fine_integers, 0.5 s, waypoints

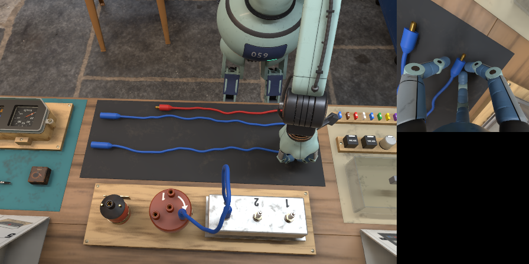R 477 41 16, -3 19 -98, 100 -3 -4, 23, tips 0 -34 147, 10 6 147, -10 6 146. Base. Camera 811 -193 772, -46 -3 -89, -4 100 -1
47687,4131,1609,-21371,-20718,-1658,2282,0,-3422,14674,1038,621,14668,-1028,603,14612,0,0,0

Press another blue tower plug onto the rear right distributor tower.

47645,4156,1564,-21370,-20711,-1656,1422,0,-2020,14947,1003,611,14652,-1018,505,14766,18,1,1
